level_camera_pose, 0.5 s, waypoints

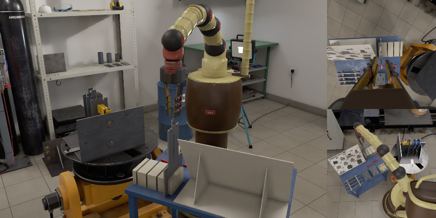R 32 424 1139, 0 100 -1, -89 0 45, 24. Base. Camera 1439, 0 34 94, 100 1 0
R508606535500600499411500545024 B500500500

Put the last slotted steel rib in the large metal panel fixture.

R508617535500600501410500545024
